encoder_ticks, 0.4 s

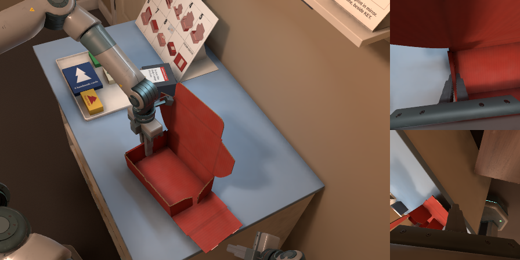R joints 68 68 -92 78 -50 63 -138, 564 -440 789, 3 63 -77, -78 -47 -42, 0. L joints 94 11 -120 92 -86 56 -104, 585 -10 793, 0 -7 -100, -5 -100 7, 9. Torso joints 690. Base. Camera 106 -643 1900, 47 42 -78, 74 -67 8
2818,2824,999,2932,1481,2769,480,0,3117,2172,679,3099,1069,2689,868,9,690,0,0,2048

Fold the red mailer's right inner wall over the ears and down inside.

2808,2819,1000,2921,1492,2763,482,0,3115,2181,683,3104,1069,2679,863,5,690,0,0,2048
